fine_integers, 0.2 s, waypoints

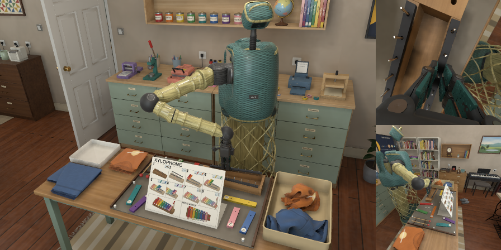R 433 -185 90, 1 0 -100, -96 27 -1, 14. Base. Camera 2045 -274 1266, -87 -7 -48, -6 100 -5
43307,-18454,9029,-18936,24974,-129,1442,0,0,0

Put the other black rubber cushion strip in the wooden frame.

43383,-18405,8490,-18946,24949,-123,0,11,-5,1
